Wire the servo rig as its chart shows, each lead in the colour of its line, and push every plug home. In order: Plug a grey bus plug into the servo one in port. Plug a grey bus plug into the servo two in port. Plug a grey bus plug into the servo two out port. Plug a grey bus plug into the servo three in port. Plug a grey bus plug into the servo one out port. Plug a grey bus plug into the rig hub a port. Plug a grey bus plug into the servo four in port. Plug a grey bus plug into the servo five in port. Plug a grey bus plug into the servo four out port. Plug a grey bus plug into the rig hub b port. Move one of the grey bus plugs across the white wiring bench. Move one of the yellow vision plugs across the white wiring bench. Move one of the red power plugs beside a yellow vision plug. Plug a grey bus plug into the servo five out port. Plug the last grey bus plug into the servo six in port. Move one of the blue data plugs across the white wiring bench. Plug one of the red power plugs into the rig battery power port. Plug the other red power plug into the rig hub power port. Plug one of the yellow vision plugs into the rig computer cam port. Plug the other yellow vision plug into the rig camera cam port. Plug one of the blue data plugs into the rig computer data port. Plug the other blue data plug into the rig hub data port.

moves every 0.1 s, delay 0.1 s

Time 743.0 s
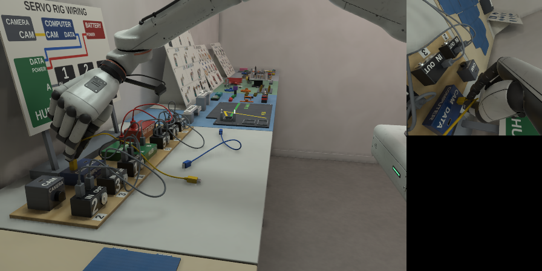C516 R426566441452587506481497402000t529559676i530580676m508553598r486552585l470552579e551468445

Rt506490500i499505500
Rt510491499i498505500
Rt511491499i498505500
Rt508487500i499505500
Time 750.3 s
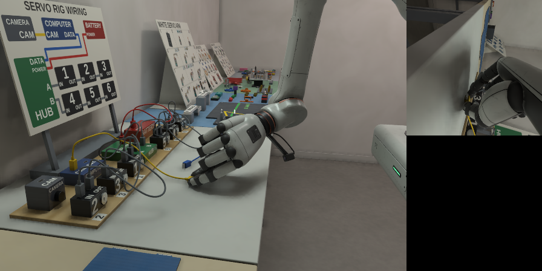C516 R497580446414551509484490402000t528556674i532588679m508553598r486552585l470552579e574446461

R500486499500500499500t504508497
R500470499500500498500t506508497
R501458500501500495500t507507498
R501453501502500492500i499494499
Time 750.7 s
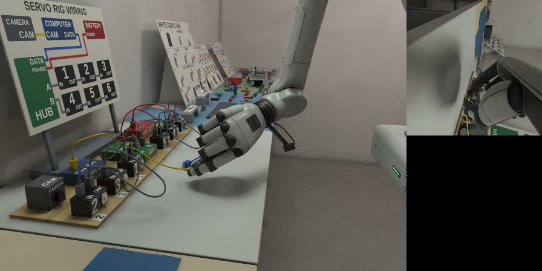C516 R497572446416553509484490402000t531556674i532588679m508553598r486552585l470552579e579441458

R500449500503500491500t502507498
R499448500505501491500t498507498i500495499
R499448499504502492500
R498446497500501493500
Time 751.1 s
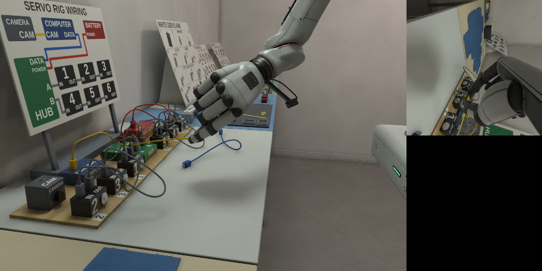C516 R497548446424564513482499402000t532557674i533589680m508553598r486552585l470552579e603422438

R496446496498500494500
R495446495499499494500
R496451495499500495500
R496461496499500496500
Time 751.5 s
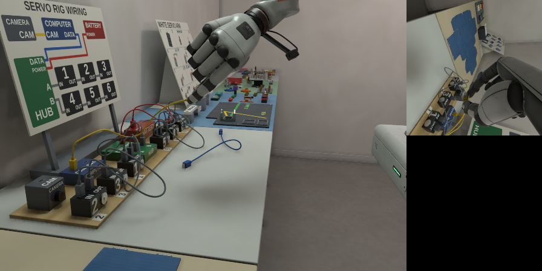C516 R496526444430570513481499402000t532557674i533589680m508553598r486552585l470552579e618418428

R495473492500501497500
R493484485500502498500
R490494473500503499500
R485501461500504499500
